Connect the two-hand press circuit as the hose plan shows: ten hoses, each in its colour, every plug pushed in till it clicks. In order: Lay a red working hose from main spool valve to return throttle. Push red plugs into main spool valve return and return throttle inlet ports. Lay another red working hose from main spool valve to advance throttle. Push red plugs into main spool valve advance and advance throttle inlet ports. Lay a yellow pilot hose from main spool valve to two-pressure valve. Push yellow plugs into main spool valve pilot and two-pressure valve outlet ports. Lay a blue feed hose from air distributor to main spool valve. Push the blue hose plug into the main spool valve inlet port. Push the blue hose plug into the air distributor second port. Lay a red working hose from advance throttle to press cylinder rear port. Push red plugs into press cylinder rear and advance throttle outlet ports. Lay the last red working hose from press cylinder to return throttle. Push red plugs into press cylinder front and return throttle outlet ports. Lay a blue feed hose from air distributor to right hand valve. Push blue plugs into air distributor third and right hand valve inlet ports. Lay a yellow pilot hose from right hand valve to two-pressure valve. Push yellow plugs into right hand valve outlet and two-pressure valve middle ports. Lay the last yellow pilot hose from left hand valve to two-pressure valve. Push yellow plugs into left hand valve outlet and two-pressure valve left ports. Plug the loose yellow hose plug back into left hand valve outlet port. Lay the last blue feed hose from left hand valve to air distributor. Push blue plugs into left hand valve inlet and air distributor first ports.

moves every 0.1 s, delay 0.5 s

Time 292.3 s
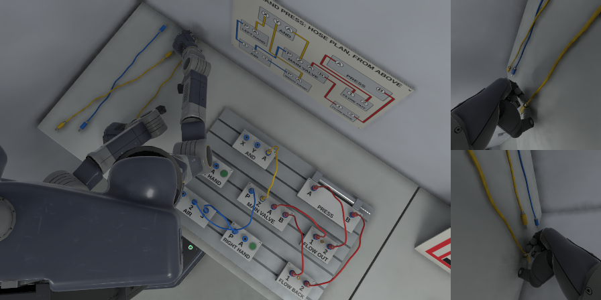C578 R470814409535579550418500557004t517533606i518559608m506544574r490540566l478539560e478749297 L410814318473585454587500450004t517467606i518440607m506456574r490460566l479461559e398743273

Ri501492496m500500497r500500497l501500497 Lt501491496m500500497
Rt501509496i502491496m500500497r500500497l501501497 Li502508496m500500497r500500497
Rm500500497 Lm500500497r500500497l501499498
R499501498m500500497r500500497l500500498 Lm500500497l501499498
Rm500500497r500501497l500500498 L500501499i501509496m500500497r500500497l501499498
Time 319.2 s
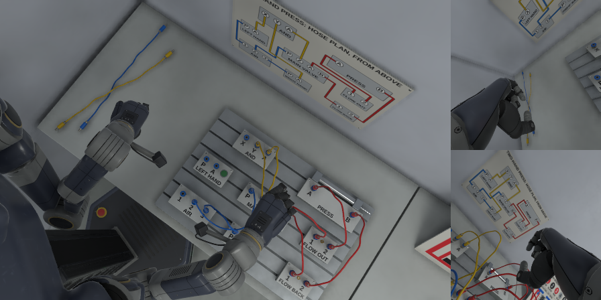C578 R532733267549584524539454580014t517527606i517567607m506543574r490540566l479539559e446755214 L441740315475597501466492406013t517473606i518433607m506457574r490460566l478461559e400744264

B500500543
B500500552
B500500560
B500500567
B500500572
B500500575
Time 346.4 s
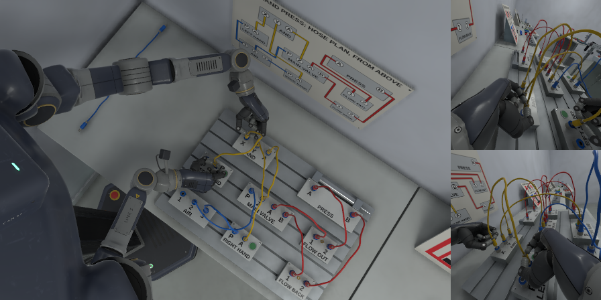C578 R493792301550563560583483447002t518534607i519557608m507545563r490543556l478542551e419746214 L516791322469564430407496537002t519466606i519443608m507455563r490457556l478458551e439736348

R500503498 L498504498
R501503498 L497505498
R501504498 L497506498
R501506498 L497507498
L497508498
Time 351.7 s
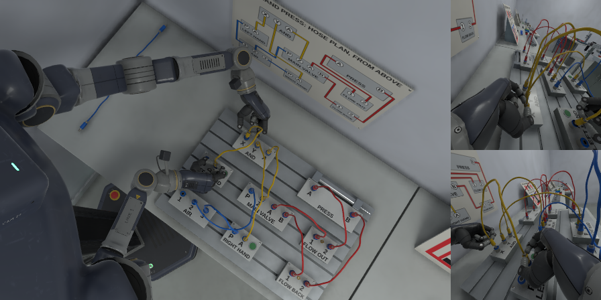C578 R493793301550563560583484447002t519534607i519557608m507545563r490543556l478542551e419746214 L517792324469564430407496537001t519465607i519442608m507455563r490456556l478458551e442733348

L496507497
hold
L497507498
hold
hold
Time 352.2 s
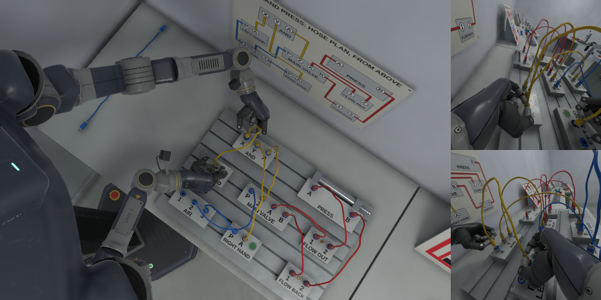C578 R493793301550563560583484447002t519534607i519557608m507545563r490543556l478542551e419746214 L517792323470564430407496537001t519465607i519442608m507455563r490456556l478458551e441734348

hold
hold
hold
L496505497
L495505497
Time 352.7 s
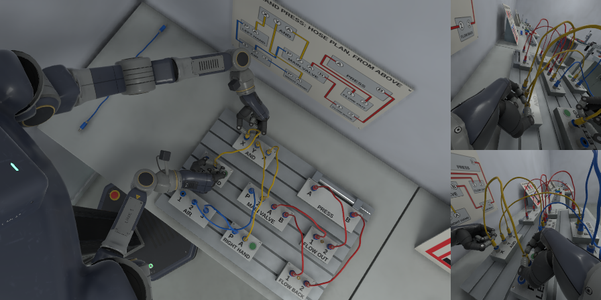C578 R493793301550562560583484447002t519534607i519557608m507545563r490543556l478542551e419746214 L516793323470564430407496537001t520465607i519443607m507455563r490456556l478458551e441734348

hold
Lt502476483i505522484
hold
hold
L497506498
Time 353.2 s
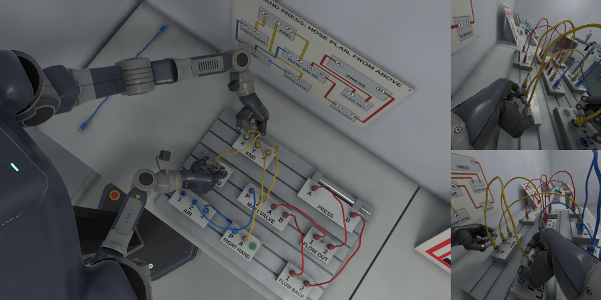C578 R493793301550563560583484447002t519534607i519557608m507545563r490543556l478542551e419746214 L516793323470564430407496537001t520465607i519443607m507455563r490456556l478458551e440735348

L497507498
L497508498
L496509498
hold
L497506498t501476484i505521486
L496503497
L496500497
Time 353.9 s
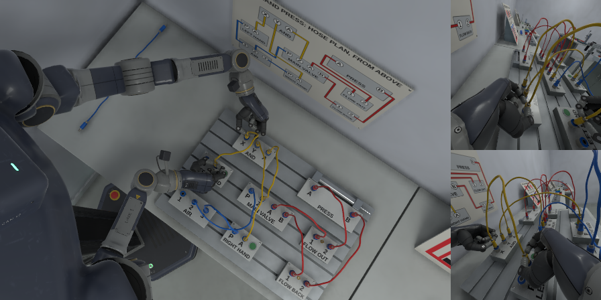C578 R493793301550563560583484447002t519534607i519557608m507545563r490543556l478542551e419746214 L516794323470564430407497537001t520465607i519443607m507455563r490456556l478458551e441734347

Lt500476482i505521485
L496500496
hold
L497501496
hold
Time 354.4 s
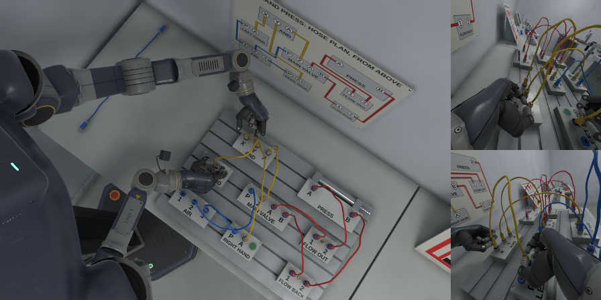C578 R493793301550563560583484447002t519534607i519557608m507545563r490543556l478542551e419746214 L516794323470564430407496537000t520464607i519444607m507455563r490456556l478458551e440735348

Rt500524483i505477482
hold
hold
L499499499500500500500
hold
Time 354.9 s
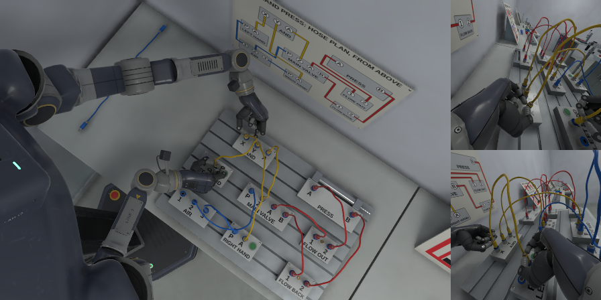C578 R493793301550563560583484447002t519534607i519557608m507545563r490543556l478542551e419746214 L516794323469564430407496537000t519464607i519444608m507455563r490456556l478458551e440735348

hold
L499500498
L500499499
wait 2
L499500499t502477481i505522482
Rt499518489i503482488 Lt501483488i504517488
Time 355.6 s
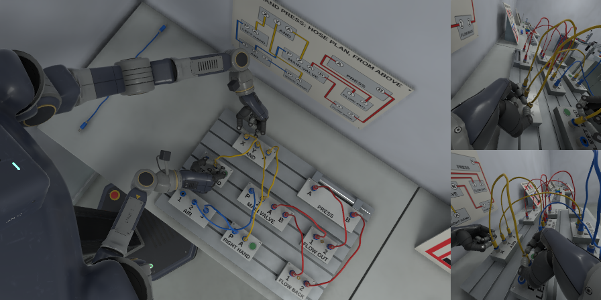C578 R493793301550563560583484447002t519534607i519557608m507545563r490543556l478542551e419746214 L516794323470564430407496536000t518463607i518444608m507455563r490456556l478458551e440735348

R500502499t500506497i501494497 Lt500495497i501506497
R500500499t500499500i500501500 Lt500501500i500499500
R500499499t500497500i499502500 L498499497t500503500i500498500
Rt500496500i499504500 L496498496500501501500t500504500i499496500
R499498499t500495502i499505500m500500501 Lt500505500i499495500
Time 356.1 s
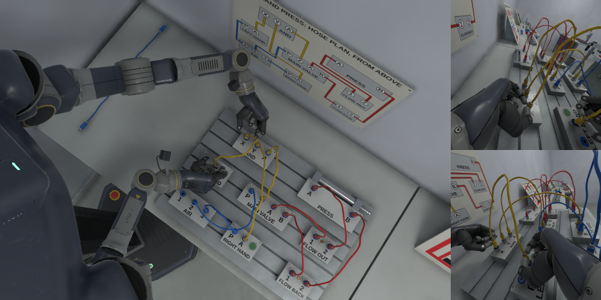C578 R493793301550563560583484447002t519534607i519557608m507545563r490543556l478542551e419746214 L516794323470564430407496537000t518463607i518443609m507455563r490456556l478458551e440735348

Rt499497500i499505500m500499505r500498504l500499501 Lt500506500i499493499m500501505r500500503l500500503
Rt499500500m500500506r500499504l501498505 Lt500504499i500496499m500502507r500502506l501502505
Rt499501499m500500506r500500505l500498504 Lt500502500m500502508r500503507l501502506
Rm500500506r500499505 Lm499500506r500501504l501501503
Rm500499505r500499505l501498503 Lt500499500m499499504r500500502l500500502
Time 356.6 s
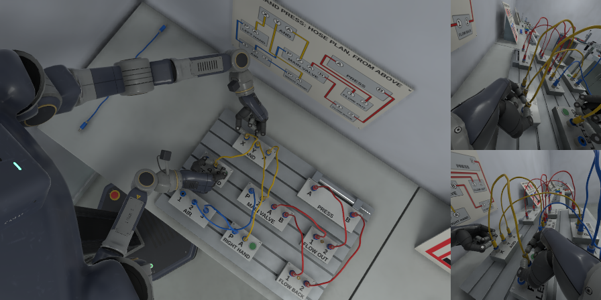C578 R493792300550563560583484447008t519530607i518561608m507545563r490543556l478542551e419746214 L515793323468564430407495537004t518467607i518440609m507455563r490456556l478458551e439735348

Rr500498503l501499503 Lm500499503r500500502l500500502
Rt500504500i501496500m500500502r500500503l501500504 L499498498t500496500i500503500r500501503l500501503
R499491499502500504500t500505500i501494500 L500489496500500498500t500495500i500505500l501501502
R499482499504500508500r500500501 L500481494499500497500
R499486499505500508500i501494500 L499484495499500497500i501505500
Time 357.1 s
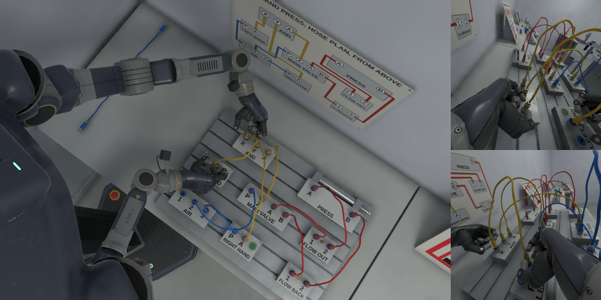C578 R493792300550563560583484447010t518530607i517564608m507544572r490540564l478539556e419745214 L515793323468564430407495537009t518471607i518436608m506457572r490459563l478460557e439735348

R500495499506500508500i500494500 L498494497499500497500i501505500
R500499499504500505500t499501500i500494500 Lt500499500i501505500
Rt500502500i501494499 Lt500498500i500505500
R500502499t500503500i501494499 L500502499t500497500i500505500
R499505499t500504500i501495498 L499504499t500497500i501505500
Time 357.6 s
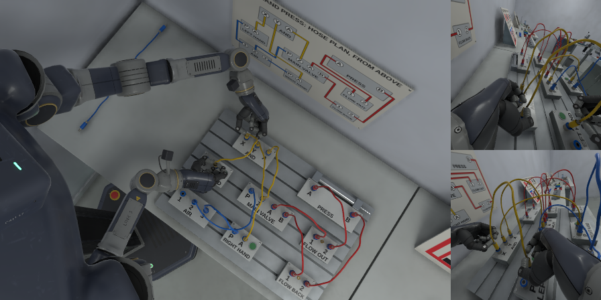C578 R492787301544564563584494447002t518534607i519558608m507544574r490540566l479539559e415743214 L516788321471565429407499537002t518465607i518440608m507456574r490459566l479461559e436738348

R499506499i501495498 L499506499t500497500i501505499
R501508499500500501500t500502498i501497498 L499508499t500496500i501505499
R502511500t500505497i501494496m500500498r500500498l500500498 L500509500t499497498i500503498
R502513500t500509495i501491494m500500497r500500497 L500511500t500494497i501506496m500500497r500500497l500500498
R501514499i501491495m500500497l501500497 L499513499t500491495i502509494
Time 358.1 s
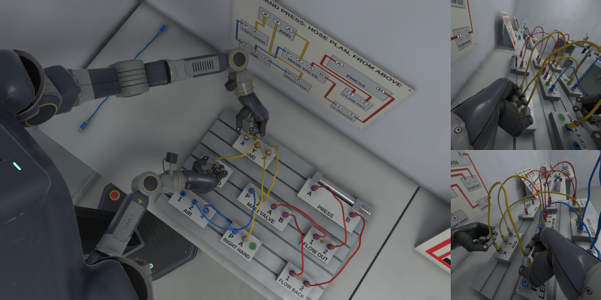C578 R493788301541564565585500447000t518536607i519551609m507544574r490540566l479539560e414743213 L516788321472564429407501537000t518463607i519448608m507456574r490459566l479461559e436738347

R501515499m500500497r500500497 L498515499m500500497r500500497l501500497
R501515500t500507498i500494498m500500497r500500497l501501497 L497515498m500500497r500500497
R501515501t500504501i500497501m500500497r500500497 L496515498m500500497r500500497l501499498
Rt499503501i499498501m500500497r500501498l500501498 Lm500500497r500500497l500500498
R502514497i499498501m500500499l499501499 L500511500m500500497r500500497l500500498
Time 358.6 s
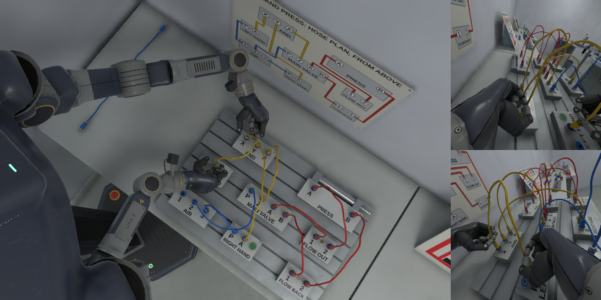C578 R493790301541563566585500447000t518537604i520549605m507544571r490540564l479539557e415744214 L516790321472564429407502537000t519462605i520449606m507456572r490459564l479461558e438736347

R501514495 L502511501m500500497l500500498
R500513495l500500501 L502510502m500500497r500499497l500499498
R500507497m500500501e496498500 L500503502m500500497l500499498
R499500499 L498496501
R499498499 L498496500m500499498r499499499l500499499
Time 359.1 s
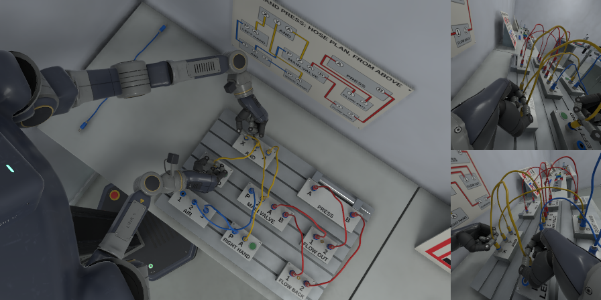C578 R494790301541563566585500447000t519536604i520548604m507544567r491541560l479540554e416744214 L516791320472564429407502537000t519462604i520450606m507456568r490460560l479461555e439736347

Rt500505499i500497500r499500501 Ll500499499
Rr499501500 Lr499499499
Rt500506498i501496499m500500499l500500499 Lr500499499
Rt500507497i501495498r500501499 L499499499t500492496i502507495
Rt500508497i501494497m500501498r500501498 Lt499495498i501505497r500499499
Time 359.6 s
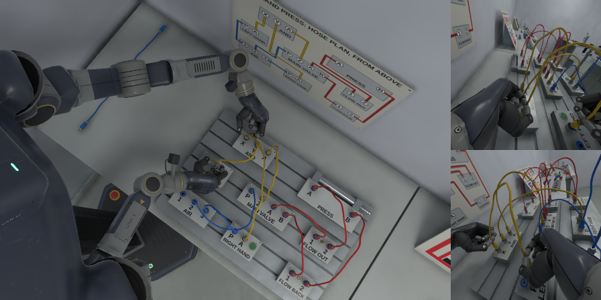C578 R494789300541564565585501447000t518536606i520549606m507544568r490541560l479540555e414743214 L516790321472565429407500537000t519462605i519450607m507456564r490459557l479459552e437737347

Rl500501499 L499500499t499496499i501504498r500499500
Rt501509496i500493496m500501498r500501498l500501498
R499503499m500500498 Lt499496498
Rt501510495i501492495m500500498r500500498
Rm500500498r500500498l500500499 Lm500500501
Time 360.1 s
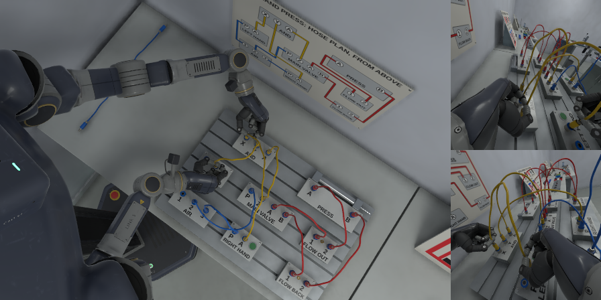C578 R494789300541564565585500447000t518537606i521549606m507544567r490542560l478540554e414743214 L516790321472564429407500537000t519462606i519449608m507455563r490457556l478458551e437737347

hold
Rr500501499
hold
R499504499
R498507500m500500499
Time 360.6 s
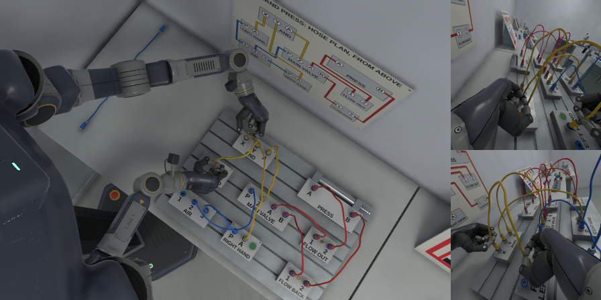C578 R493789300541564565585500447000t518537606i520549606m507545564r490542557l478541552e414743214 L516790321472564429407500537000t519462606i520449608m507455563r490457556l478458551e437737347

R498509500
R500511499
R500513499499500500500
R500516499t500507498i501495499m500500501
R500515497t500504500i500497501m500500502r500499501l501500501
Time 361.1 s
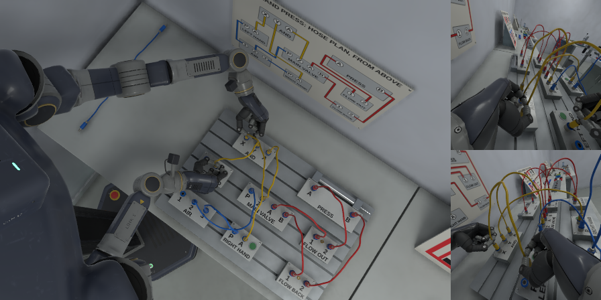C578 R493790301541564565585500447000t518537606i520549606m507545563r490543556l478541551e414743214 L516789321472564429407500537000t519462606i520449608m507455564r490457556l478458551e437737347

R499514494m500499504r500499503l501499502
R498514494r500499503l501499503
R496514495m499500503r500499503
R495514498
R495514500
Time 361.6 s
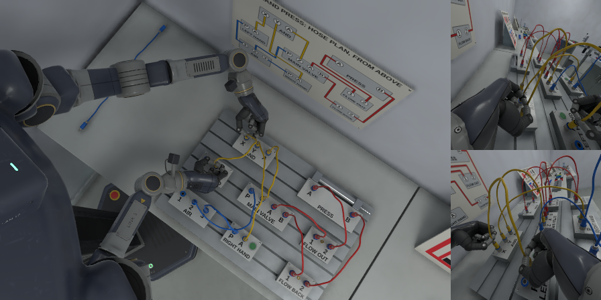C578 R494791301541563566585499447000t518537605i520548605m507545563r490543556l478541552e416744214 L516789321472564429407500537000t519462606i520449608m507455564r490457556l478458551e437737347

R496514501m500500502l500500501
R499514502
R500514501
R501513499
R501513497
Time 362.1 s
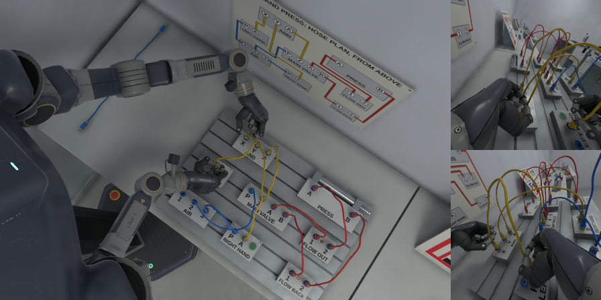C578 R494791301542563565585499447000t518536605i520548605m506544567r490541560l479540554e416744214 L516790321472564429407500537000t519462606i520449608m507455564r490457556l478458551e437737347

R501513495
R499513495
R497513495
R496508496
R496500497
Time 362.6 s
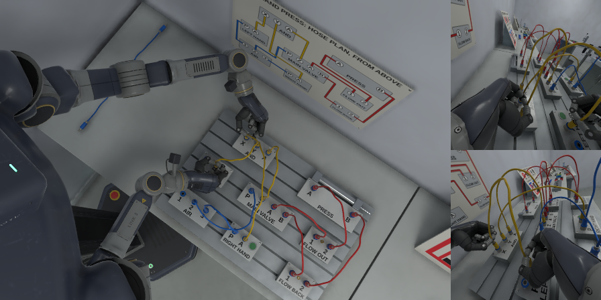C578 R494791301541563566585500447000t519536605i520548604m506544569r490541560l478540555e416744214 L516789321472564429407500537000t519462606i520449608m507455564r490457556l478458551e437737347

R496497498
R497499499t500506498i500498499 Lt499495498i501505497
Rt500507497i501496498 Lt499494497i501506496m500500499
Rt500508496i501495497m500500499l501500499 Lt499493497i501507496
Rm500500498r500500499 Lt499496498i500505497
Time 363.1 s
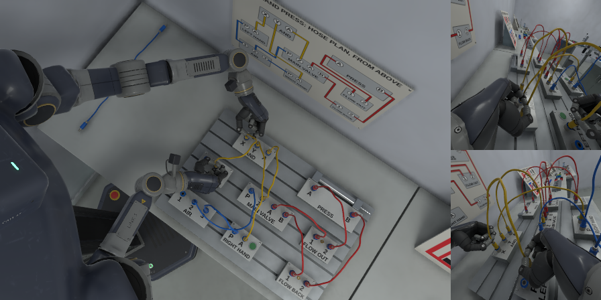C578 R494791301541564565585500447000t518536606i520548606m506544569r490541560l478540555e415744214 L516790321472564429407500537000t519462606i520449608m507455564r490457556l478458551e437737347

Rt501508496i500494497r500501498l500500498
Rt501509495i500493496m500500498l500501498
Rm500500498r500501498 Lm500500501
Rt501510495i501492496m500501498l500501499
Ri501492495m500501498r499500498l500500499
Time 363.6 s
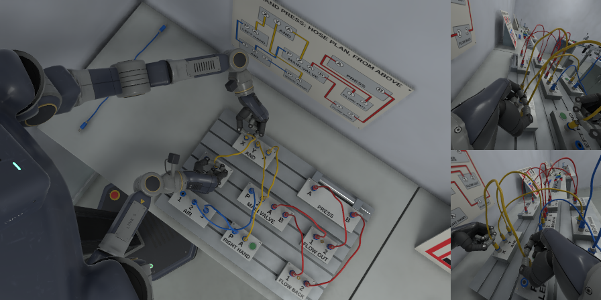C578 R494790301541564565585500447000t518537607i521549606m506544568r490541560l479540555e415743214 L516790321472564429407500537000t519462606i520449608m507455563r490457556l478458551e437737347

Rt501511494m500501498l500500499
Rr500501498
R499500499r500501499l500501499
Rm500500499
R499500499
